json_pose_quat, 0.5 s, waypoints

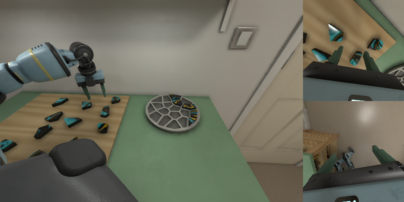R 307 -459 142, 0 1 -100, -50 -87 0, 110. L 395 578 83, 0 0 -100, 86 -51 0, 63. Base. Head 40 38. Camera 205 56 423, 60 51 -61, 64 -77 0
{"right": {"position": [0.307, -0.459, 0.142], "rotation": [0.002, -0.966, 0.257, 0.002], "gripper": 0.110}, "left": {"position": [0.395, 0.578, 0.083], "rotation": [0.000, -0.868, -0.497, 0.000], "gripper": 0.063}, "base": [0.000, 0.000, 0.000], "head": [0.700, 0.662]}

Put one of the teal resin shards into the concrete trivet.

{"right": {"rotation": [0.002, -0.967, 0.257, 0.002]}, "left": {"position": [0.355, 0.638, 0.059], "rotation": [0.003, -0.844, -0.537, 0.001]}}
